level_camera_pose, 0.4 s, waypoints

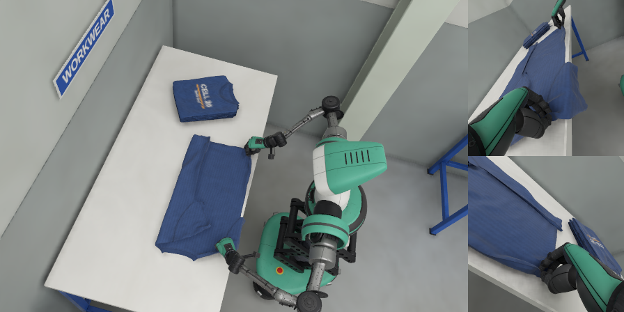R 307 1788 1121, -10 99 4, -96 -11 25, 0, tips 15 46 121, 25 55 125, 4 53 124, -12 50 122, -28 52 109. L 184 1789 582, -3 100 9, 30 10 -95, 0, tips 18 -46 120, 22 -60 125, 5 -57 124, -12 -54 122, -28 -56 109. Base. Camera 2623, 10 85 52, 99 -12 0
R577947530490599504404489525000t500500500i500500500m500500500r500500500l500500500 L546947396497600509530510405000t500500500i500500500m500500500r500500500l500500500 B500500500

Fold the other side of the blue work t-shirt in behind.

R577948530490599503404490525000t503521489i495483492m501493497l500499500 L546949396497600508530509405000t501482491i499516494m500507497
